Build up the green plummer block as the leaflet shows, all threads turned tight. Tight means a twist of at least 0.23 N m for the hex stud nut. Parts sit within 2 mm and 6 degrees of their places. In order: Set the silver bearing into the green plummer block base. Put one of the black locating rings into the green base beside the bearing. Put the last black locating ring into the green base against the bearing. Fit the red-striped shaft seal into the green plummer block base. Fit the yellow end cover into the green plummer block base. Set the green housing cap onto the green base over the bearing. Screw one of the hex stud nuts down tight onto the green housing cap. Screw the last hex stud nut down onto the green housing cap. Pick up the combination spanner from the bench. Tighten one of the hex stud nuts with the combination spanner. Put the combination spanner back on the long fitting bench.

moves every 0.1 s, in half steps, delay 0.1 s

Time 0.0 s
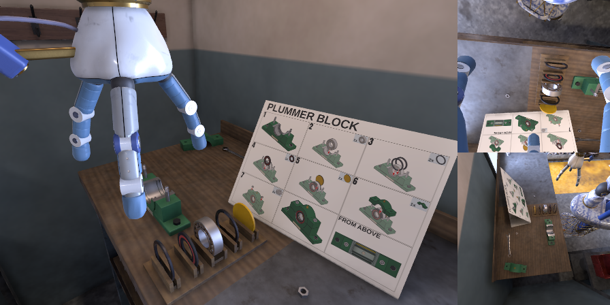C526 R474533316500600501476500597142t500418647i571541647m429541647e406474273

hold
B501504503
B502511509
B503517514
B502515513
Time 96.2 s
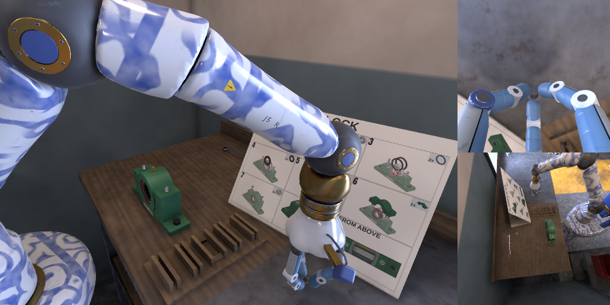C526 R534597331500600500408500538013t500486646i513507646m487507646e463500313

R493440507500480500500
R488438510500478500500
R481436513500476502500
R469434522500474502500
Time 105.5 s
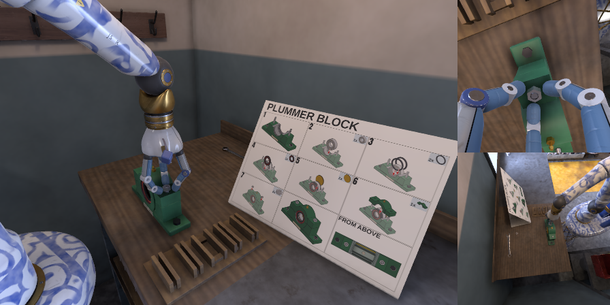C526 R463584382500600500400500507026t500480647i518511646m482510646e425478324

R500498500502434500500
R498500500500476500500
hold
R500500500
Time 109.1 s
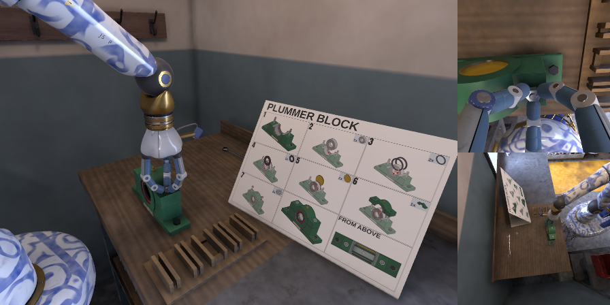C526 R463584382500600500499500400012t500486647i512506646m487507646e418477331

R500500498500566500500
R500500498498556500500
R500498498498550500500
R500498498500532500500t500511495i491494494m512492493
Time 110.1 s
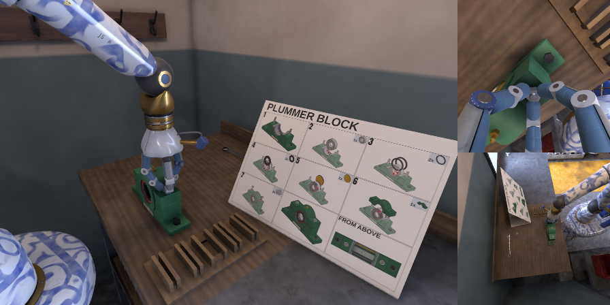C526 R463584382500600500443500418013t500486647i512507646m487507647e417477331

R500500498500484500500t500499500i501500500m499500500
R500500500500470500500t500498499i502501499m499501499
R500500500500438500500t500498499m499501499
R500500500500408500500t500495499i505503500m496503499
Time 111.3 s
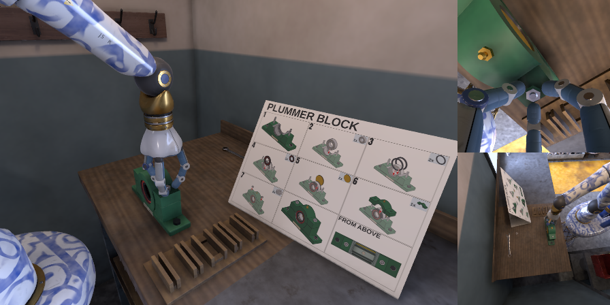C526 R463584382500600500592500462026t500479647i518510646m482511647e418477330

R500500500500390500500
R500500500500392500500
R500498500500392500500
R500498500500390500500
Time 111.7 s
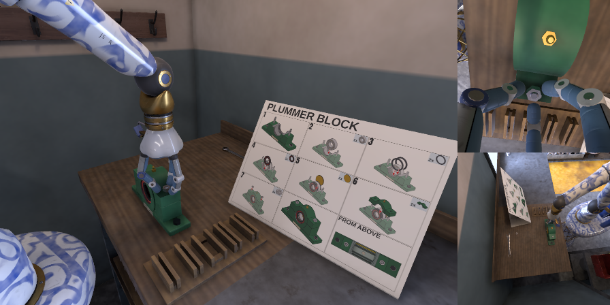C526 R463584382500600500591500541026t500479647i518510646m482511647e419477330

R500500498500390500500
R500500500500390500500
R502500500500392502500
R500500500500390502500
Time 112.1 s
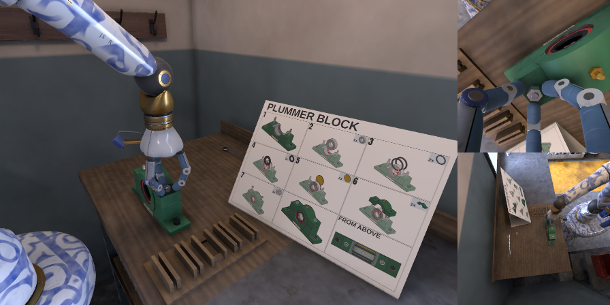C526 R463584382500600500532500595026t500479647i518510646m482511647e419477330

R500500500500390500500
R500500500502390500500
R500500500502392500500
R500500500500390500500
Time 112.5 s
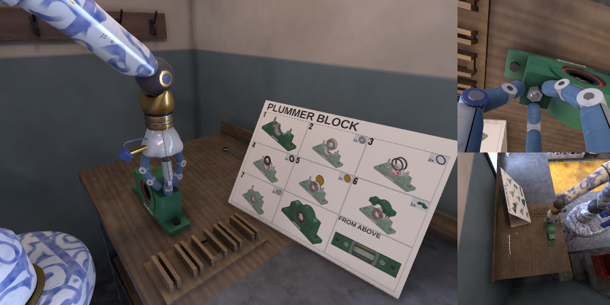C526 R463584382500600500452500588026t500479647i518510646m482511647e420477329

R500498500500390500500
R500498500500392500500e508502491
R500500500500392500500
R500500500500392500500
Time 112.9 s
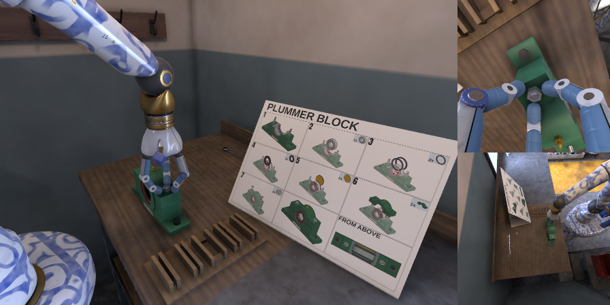C526 R463584382500600500403500524026t500479647i518510646m482511647e421477328

R500500500502392500500
R500500500502394500500
R500500500500420500500
R500498500500444500500
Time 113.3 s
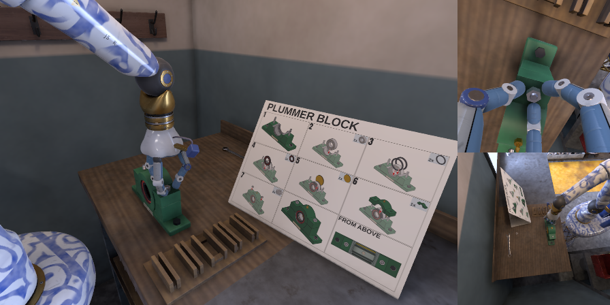C526 R463584382500600500414500449026t500479647i518510646m482511647e422477327

R500498500500456500500
R498502500500456500500e522504482
R500502500500460500500e547510460
R502498498502476500500e538510465
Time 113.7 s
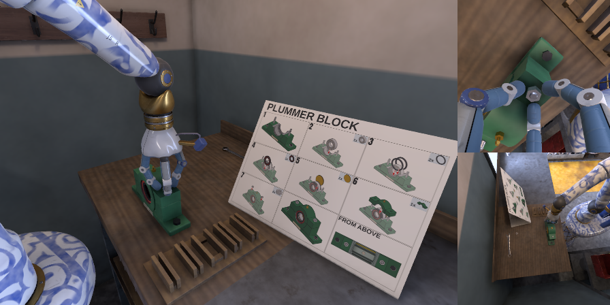C526 R462584382500600499437499422026t500479647i518510646m482511647e424478325

R502496500502490500500
hold
hold
R498502500500490500500t500502500i499500500m502499500e519506486
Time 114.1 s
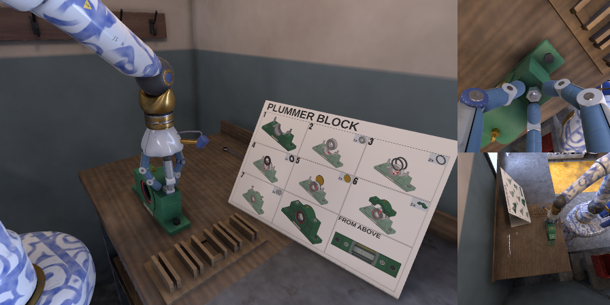C526 R463584382500600500443500418026t500479647i518510646m482511647e429479321

R498502500500478500500t500505500i496498500m504497500e538514473
R502500500500482500500t500505500
R500500500500498500500t500505500i496498500m504497500e519508487
R498500502500542500500t500505500i496498500m505498500e519508486
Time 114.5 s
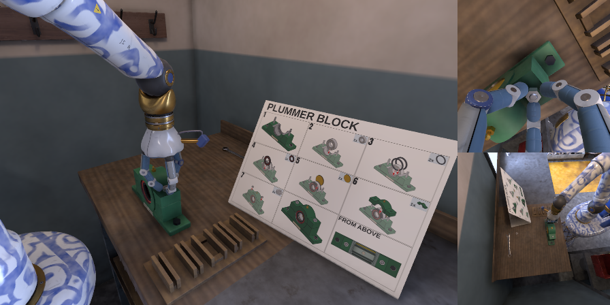C526 R463584382500600500452500412018t500484647i515508646m485508647e434481317

R500500500500584500500t500503500m500501500e502502498
R500500500500604500500t500502499i498499499m503498499
R498500500500608500500t500506496i493496496m508494495
R500500500500608500500t500510494i488494493m513491492
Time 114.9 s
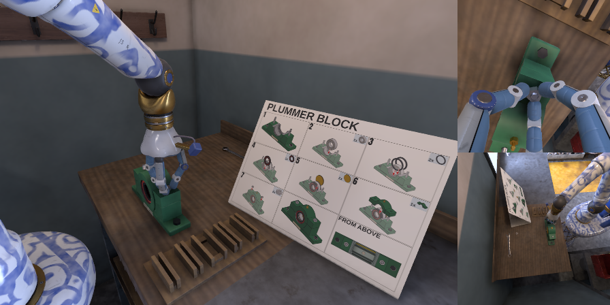C526 R463584382500600500410500456015t500485647i514507647m487508647e434481317

R500500500500608500500t500512494i486494492m513491492
R500498500498610500500t500511495i487494493
R500498500498610500500
R500498500500608500500
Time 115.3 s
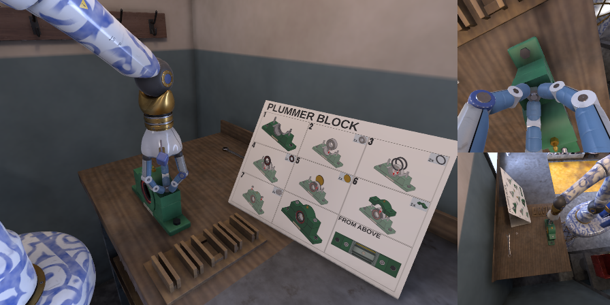C526 R463584382500600500407500536012t500486646i513507646m488507646e427478323

R500498500500608500500
R500498500500608500500
R500498500500608500500
R500498500500610500500
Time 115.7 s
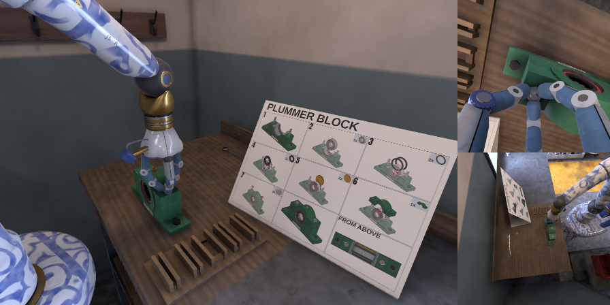C526 R463584382500600500461500592012t500486646i512507646m488507646e423477326

R500498500500610500500
R500498500500608500500
R500498500500606500500
R500498500500608500500
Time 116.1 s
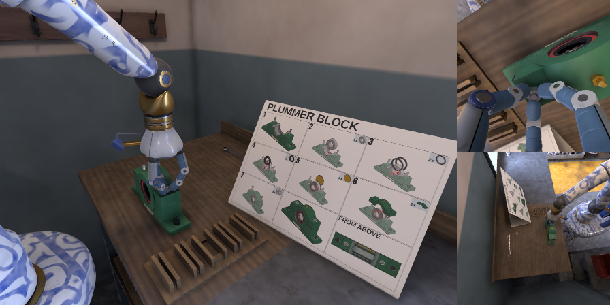C526 R463584382500600500541500591012t500486646i512507646m488507646e421477327

R500498500500608500500
R500498500500608500500
R502498500500610500500
R502498500500610500500e502500500
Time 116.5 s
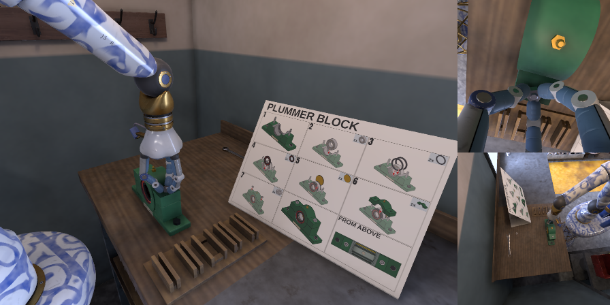C526 R463584382500600500594500533012t500486646i512507646m488507646e420477329

R500498500500610500500
R500498498500608500500
R500498498500608500500
R500498500500608500500
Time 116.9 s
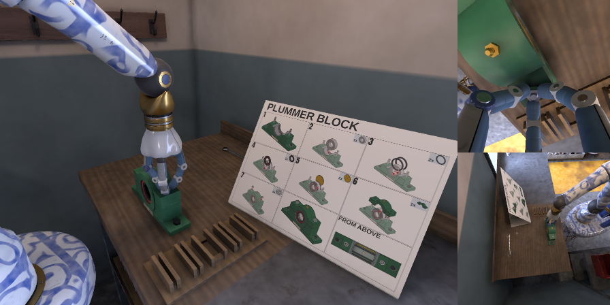C526 R463584382500600500589500454012t500486646i512507646m488507646e420477329

R500498500498610500500
R500498500498610500500
R500498498500600500500
R500498498500564500500
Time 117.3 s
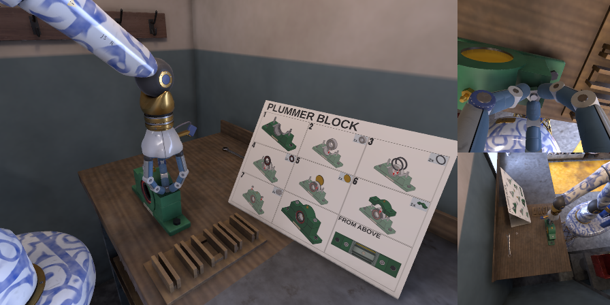C526 R463584382500600500527500404012t500486646i512507646m487507646e419477330

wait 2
R500498498500500500500
Rt500508496i492495496m510494495
R500498500500498500500t500503499i497498499m503498499
R500498500500494500500t500499500i501500500m499500500
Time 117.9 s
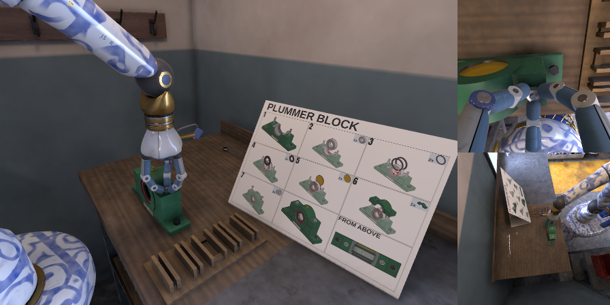C526 R463584382500600500509500400012t500486647i512507646m487507646e419477330

R500498500500486500500t500499500i501501500m499501500
R500498500500470500500t500498499i501501499m499501499
R500498498500436500500t500498499i502501499m499501499
R500498498500404500500t500495500i504502500m497502500
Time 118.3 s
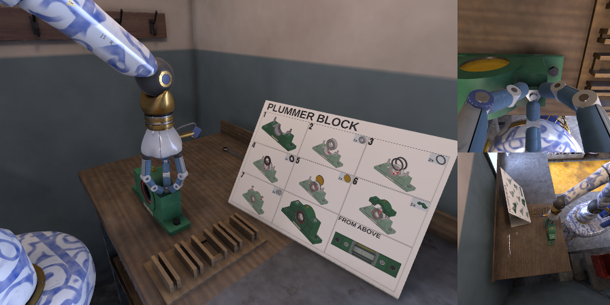C526 R463584382500600500521500402016t500484647i514508646m485507647e419477330

R500500500500392500500m497502500
R500500502502388500500m497502500e507500493
R500500500502388500500i501501501
R500500498500386500500i501501501
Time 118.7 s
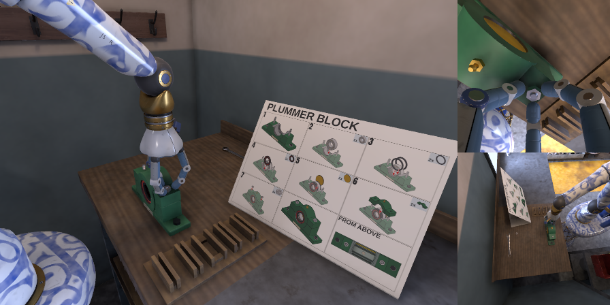C526 R463584382500600500583500444024t500479647i517510646m483509646e419477329

R500500500500386500500
R500498500500386500500
R500498500500388500500
R500500500500388500500
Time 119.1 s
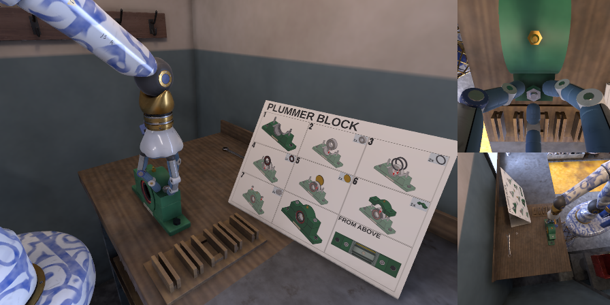C526 R463584382500600500597500526026t500479647i518511647m482510646e420477328

R502500500500388502500
R500500500500386502500e512502490
R500500500500386500500
R500498500500386500500
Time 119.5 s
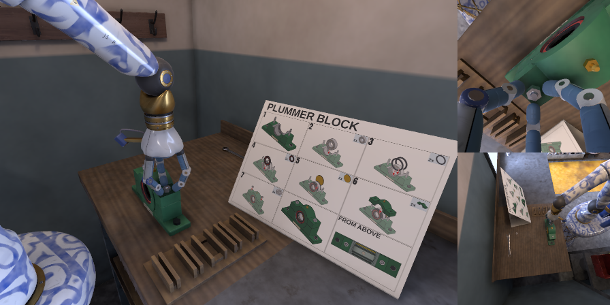C526 R463584382500600500544500590026t500479647i518511647m482510646e422477327

R500498500500388500500
R500500500502388500500
R500500500502386500500
R500500500500388500500e515502489
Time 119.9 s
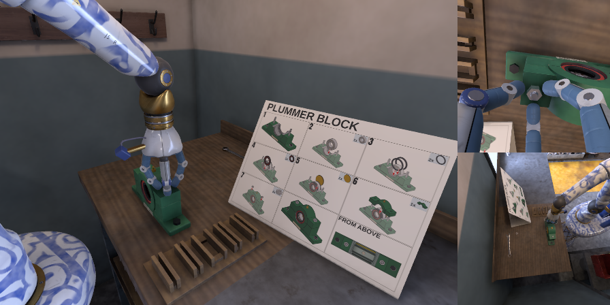C526 R463584382500600500461500592026t500479647i518511647m482510646e423477326

R500500500500388500500
R500500500500386500500
R500500500500386500500
R500498500500388500500
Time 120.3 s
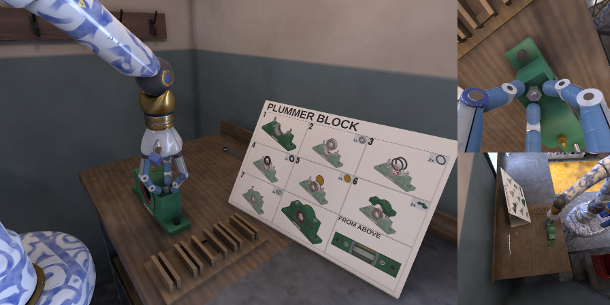C526 R463584382500600500405500531026t500479647i518511647m482510646e426478324

R500498500502386500500e525508477
R500500500502396500500
R500504500500432500500
R500506502
